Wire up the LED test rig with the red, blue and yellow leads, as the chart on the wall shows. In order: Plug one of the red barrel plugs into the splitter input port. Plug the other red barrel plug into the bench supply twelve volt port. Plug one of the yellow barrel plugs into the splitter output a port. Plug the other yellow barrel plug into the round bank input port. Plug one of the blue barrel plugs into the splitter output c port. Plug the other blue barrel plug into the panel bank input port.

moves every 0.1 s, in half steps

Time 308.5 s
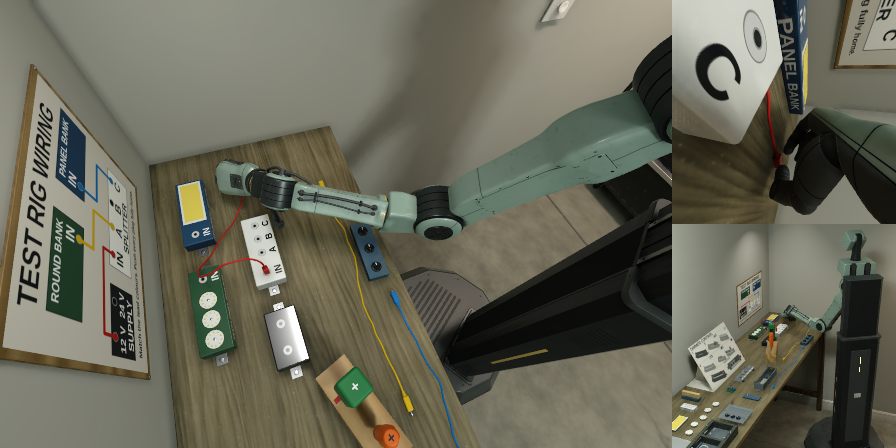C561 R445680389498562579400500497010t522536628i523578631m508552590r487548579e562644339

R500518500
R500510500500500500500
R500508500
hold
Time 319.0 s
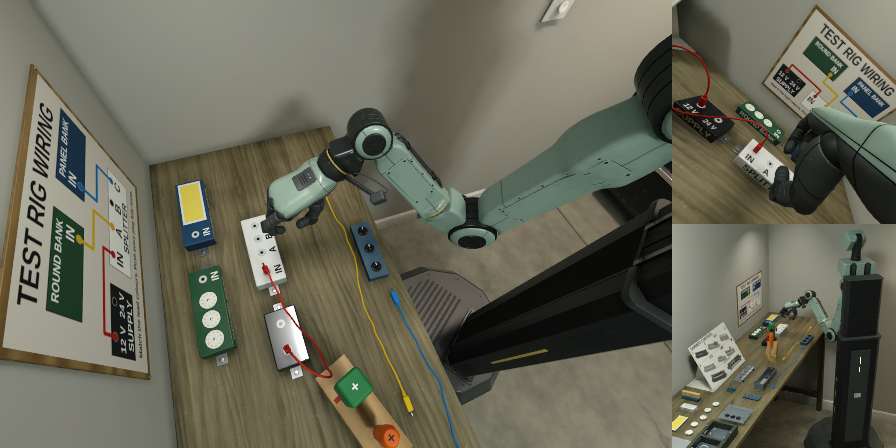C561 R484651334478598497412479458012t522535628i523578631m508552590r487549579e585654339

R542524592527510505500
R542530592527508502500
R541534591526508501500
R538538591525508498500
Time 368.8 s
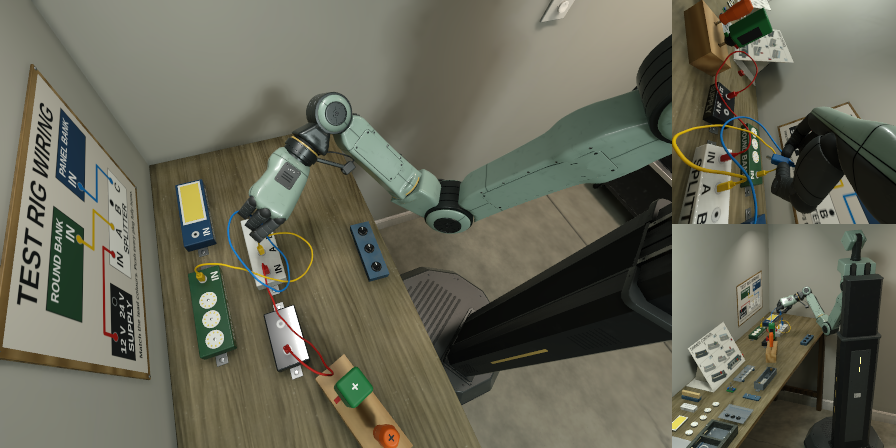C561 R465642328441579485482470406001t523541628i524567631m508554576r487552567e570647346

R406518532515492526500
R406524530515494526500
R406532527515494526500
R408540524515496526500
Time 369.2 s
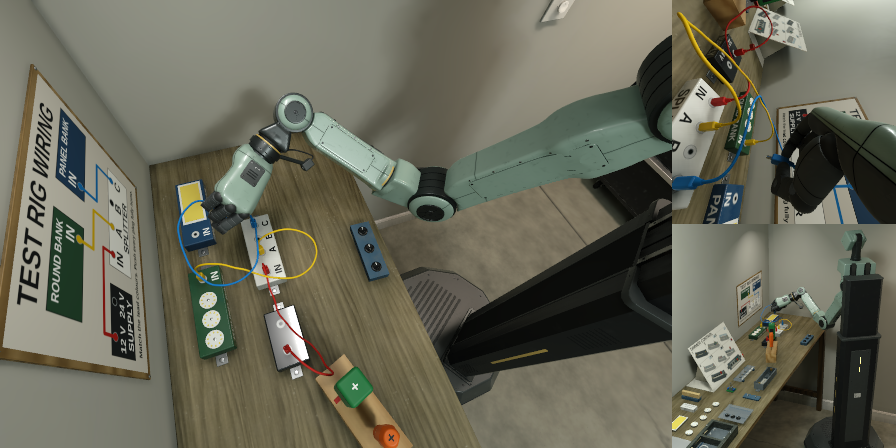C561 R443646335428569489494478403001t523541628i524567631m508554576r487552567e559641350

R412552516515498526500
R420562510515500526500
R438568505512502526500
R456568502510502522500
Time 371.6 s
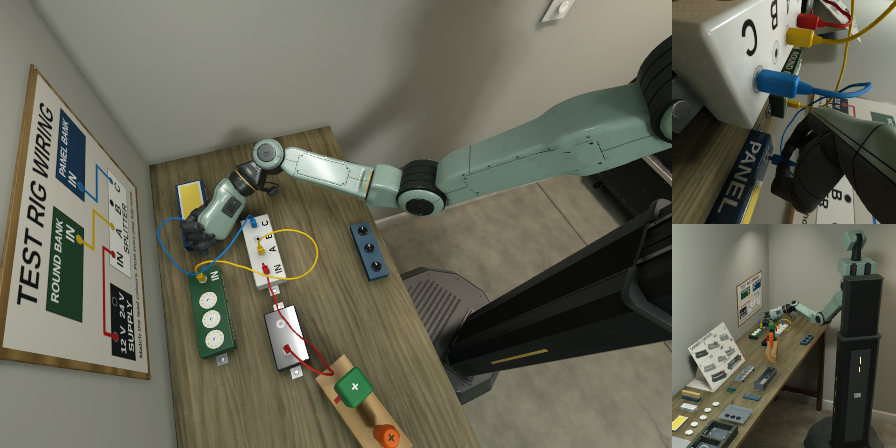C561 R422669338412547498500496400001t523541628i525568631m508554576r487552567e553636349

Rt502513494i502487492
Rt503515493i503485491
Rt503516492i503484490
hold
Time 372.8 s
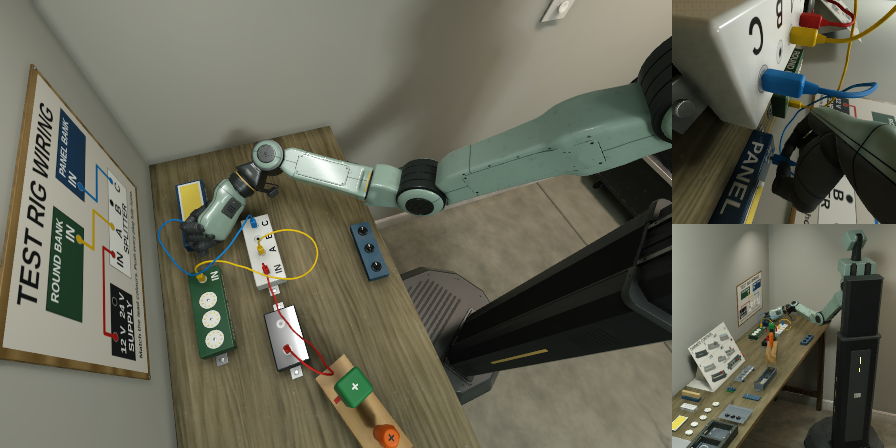C561 R421670338411547498500496400000t522541628i525568631m508554576r487552567e552635349

R499528502
R499526502
R500522500
R503526500
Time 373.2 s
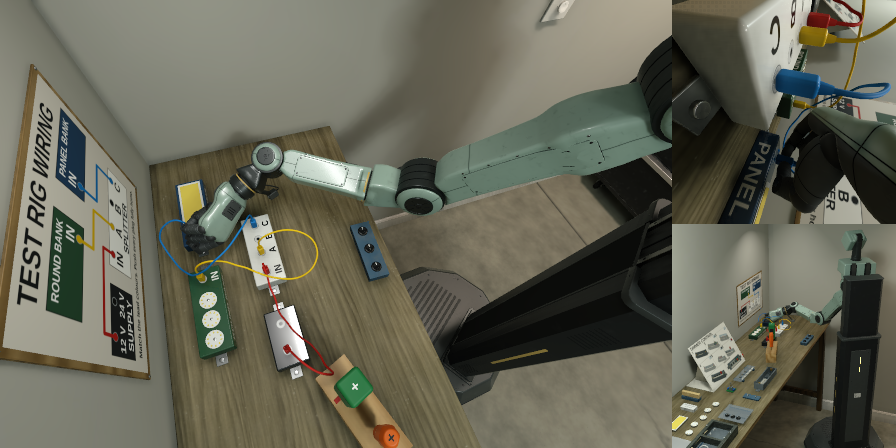C561 R421672339412547499500496400000t522542628i525568631m508554576r487552567e552635349

hold
Rt504522488
R500524500
hold
hold
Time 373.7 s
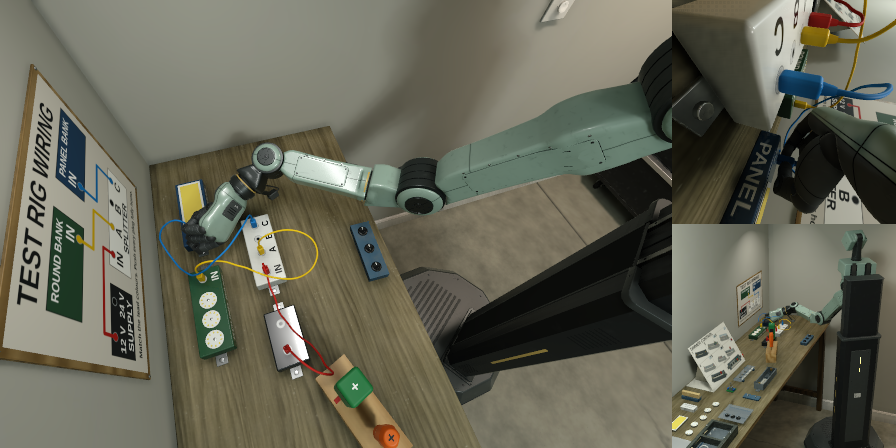C561 R421673339411547499499496400000t520542627i525568631m508554576r487552567e552635349

R501512498
R501504498
hold
R501504498
hold
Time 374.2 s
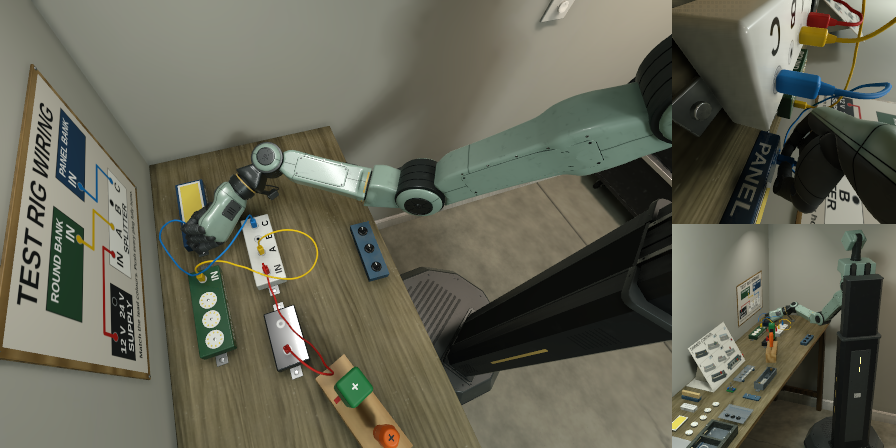C561 R421673339412547499499496400000t521542628i525568632m508554576r487552567e552635349

hold
Rt502511495i502488493
Rt500500501i500499500
Rt500499500i500501500
hold
R503494500t500499500i500501500
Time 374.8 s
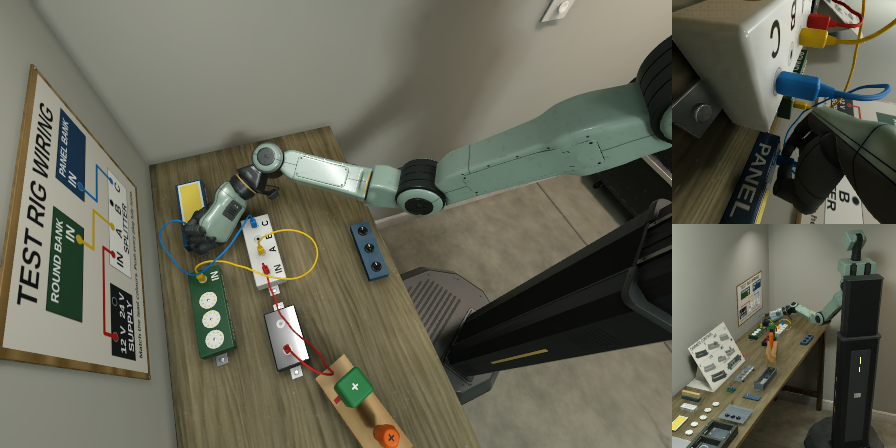C561 R421673339412547499500497400002t520540628i525569632m508554576r487552567e552635349

R506478502500502497500i500501500
R507450504498504493500t501495501i500505500m500500501r500500501
R506422505496504489500t501491502i499511498m500499506r500498505
R501404511493506483500t501489502i498513498m500500507r500499506
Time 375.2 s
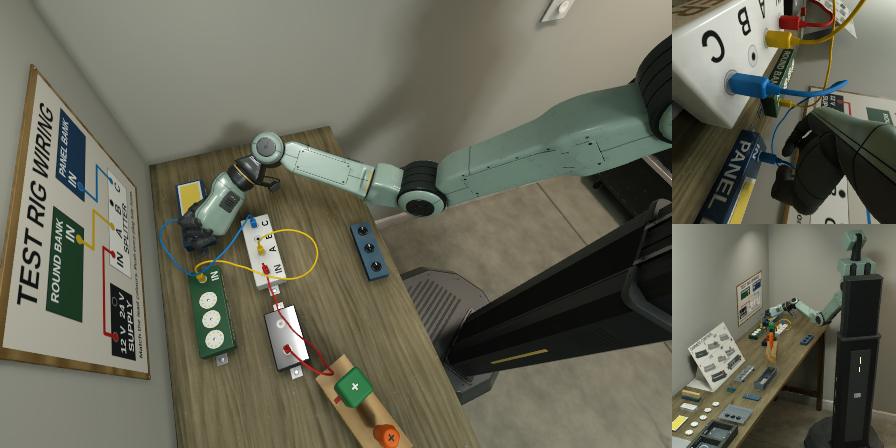C561 R423663339414552500497495400010t521535629i524575631m508553578r487551569e553636349

R493396518491508477500t501489501i498511499m500500507r500499506
R488392524489510472500t501493500m500500507r500499506
R485390527488512471500t501498498m500499506r500499505
R487394531486512470500t500501499r500499504
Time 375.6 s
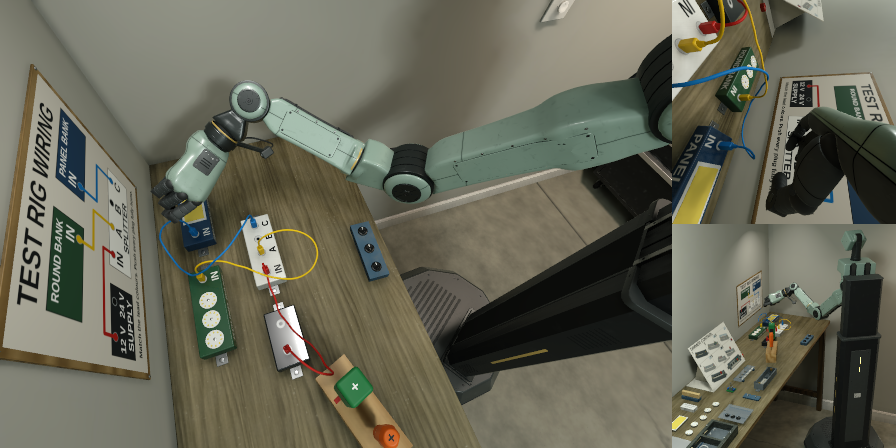C561 R421640344426567501488489401025t522525629i522586630m508553587r487549577e543626353

R491402535488512468500r500499503
R501426535489512472500
R512450532493510478500m500500501
R523474525497508485500
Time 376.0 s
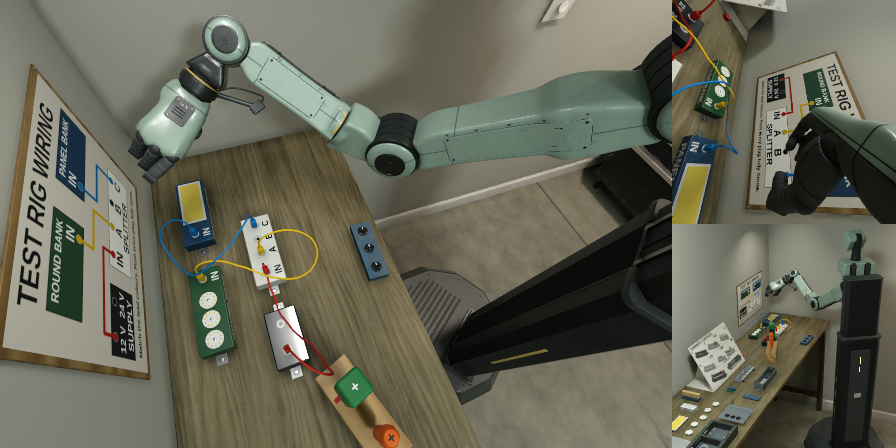C561 R422624352441581501477485404024t522526629i522586630m508552589r487548580e534613358

R534494522502506489500
R557522523506506490500
R572538520509506489500
R556540514505506488500
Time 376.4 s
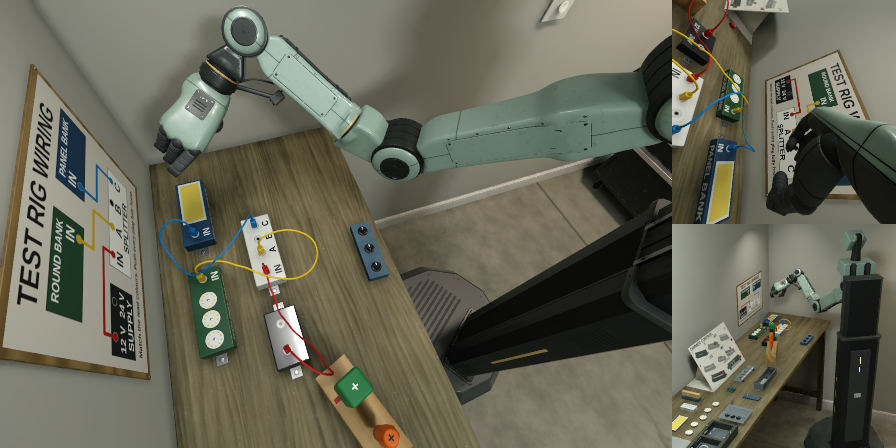C561 R434627357449585507471491405023t522527629i522586630m508552590r487548580e539620359

R528532508499506489500
R507532504496506486500
R499532502495504488500
R497518500
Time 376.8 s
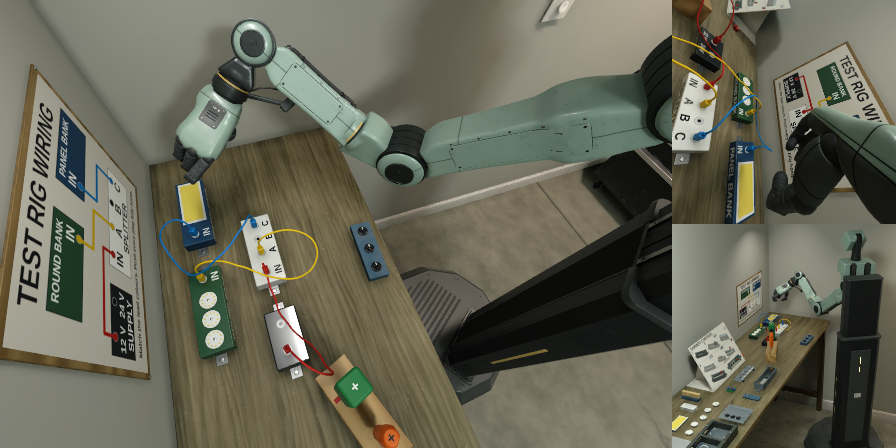C561 R438635358457590507466491406023t522527629i522586630m508552590r487548580e541622359

R500506500
hold
hold
hold
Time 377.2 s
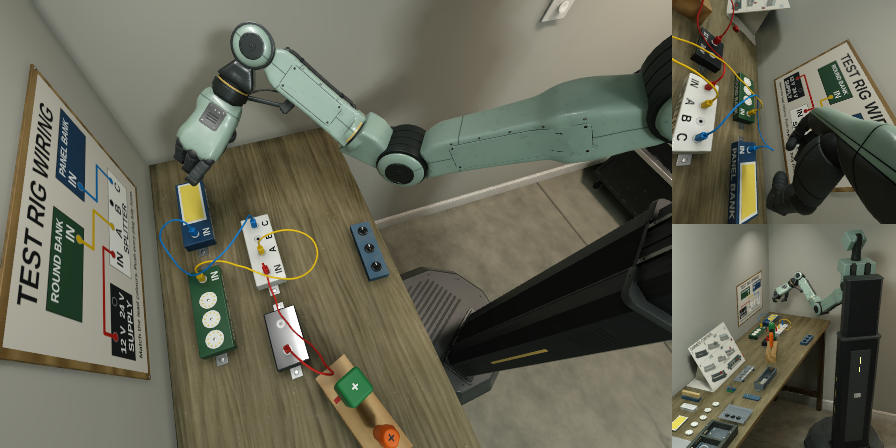C561 R438635358457590507466491406023t522527629i522586630m508552590r487548580e541622359

hold
hold
hold
hold
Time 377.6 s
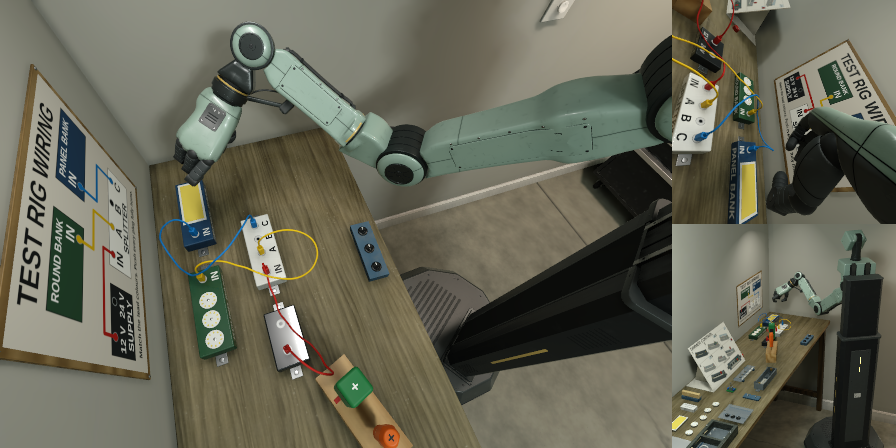C561 R438635358457590507466491406023t522527629i522586630m508552590r487548580e541622359

hold
hold
hold
hold
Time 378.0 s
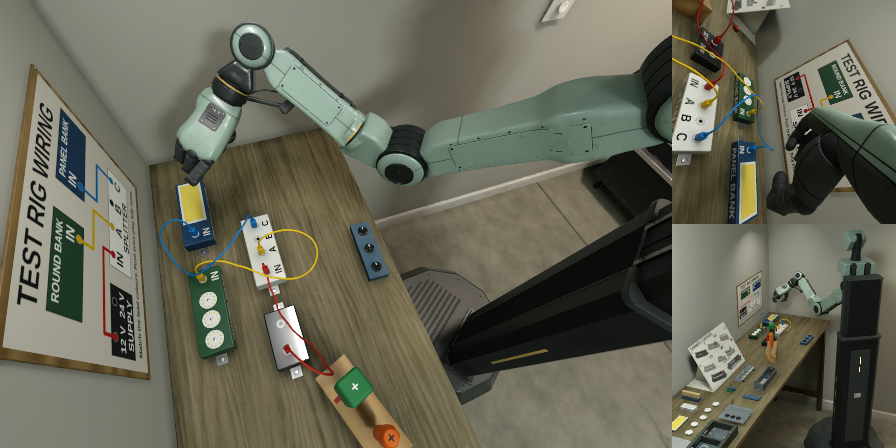C561 R438635358457590507466491406023t522527629i522586630m508552590r487548580e541622359

done
